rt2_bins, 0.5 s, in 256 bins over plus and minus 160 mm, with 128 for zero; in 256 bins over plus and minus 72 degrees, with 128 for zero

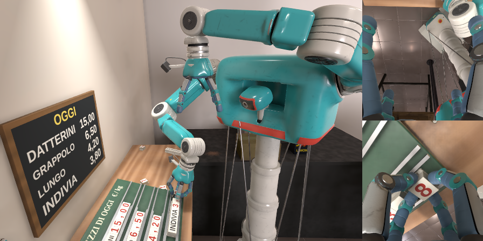R 396 -167 41, 21 -23 -95, -65 69 -31, 22, tips 0 -17 123, 18 0 123, 0 19 123, -16 0 123. L 418 -25 432, 0 0 -100, 0 -100 0, 126, tips 0 73 123, 73 0 123, 0 -73 123, -73 0 123. Base. Camera 846 372 573, -64 -71 -31, -73 68 -4

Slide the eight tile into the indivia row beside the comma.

0 133 130 128 131 131 128 240 128 127 128 129 128 129 128 130 129 127 128 129 128 128 128 128 128 128 0 128 128 128 128 128 128 128 128 128 128 128 128 128 128 128
